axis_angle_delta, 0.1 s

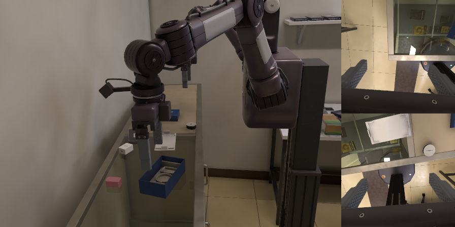R 373 -54 276, 0 0 -100, 0 -100 0, 110. L 368 622 293, 0 0 -100, 0 -100 0, 110. Base. Camera 210 1216 605, 17 -92 -35, -98 -17 -5

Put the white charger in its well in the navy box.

right position: -0.2 -0.3 -0.3; rotation: -0.03 0.02 1.00 1.5; gripper: 7.0
left position: 0.5 -0.4 0.4; rotation: 0.83 0.44 0.34 1.5; gripper: 7.2
